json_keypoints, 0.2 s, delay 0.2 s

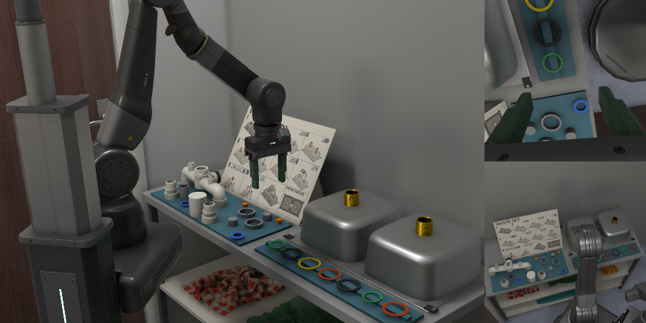R 264 -337 216, 0 1 -100, -69 72 1, 69. Base. Camera -1185 -648 781, 91 24 -33, 24 -97 -5
{"arm": {"points": [263.6, -339.0, 335.7, 294.8, -369.4, 215.5, 233.1, -305.5, 216.1]}, "base": [0.0, 0.0, 0.000]}

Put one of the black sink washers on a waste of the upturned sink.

{"arm": {"points": [242.4, -374.9, 296.2, 276.0, -403.3, 176.1, 208.7, -345.3, 176.4]}}
